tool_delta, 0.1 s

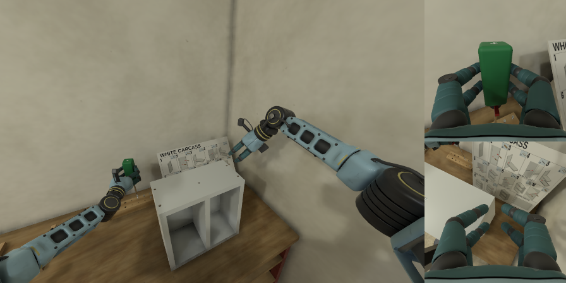R 96 333 546, -51 79 34, 55 0 84, 20, tips 18 -18 131, 19 18 131, -19 18 131, -19 -19 131. L -385 464 610, -10 3 99, 100 3 10, 35, tips 18 24 129, 19 -27 131, -19 -26 131, -19 25 130. Base. Head -1 27. Camera 680, 0 45 89, 100 0 0

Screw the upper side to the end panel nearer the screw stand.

R500499499500500500499t500500501i500500500m500500500r500500500 L527499498500500500485t500460475i499557453m499556452r499445454 B500500500
